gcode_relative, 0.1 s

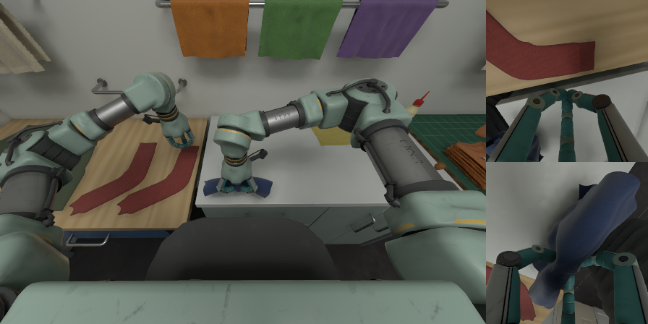R 373 17 495, 1 -1 -100, -100 1 -1, 30, tips 0 -26 135, 17 14 132, -17 14 132. L 540 221 528, 17 -1 -99, 92 36 15, 0, tips 0 8 146, 7 -4 147, -7 -4 147. Base. Head 0 52. Camera 102 1 973, 62 0 -79, 0 -100 0

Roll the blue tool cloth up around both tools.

T1 G91 G1 X1.4 Y-0.1 Z-4.5 A0.0 B0.0 C0.0 S15.5
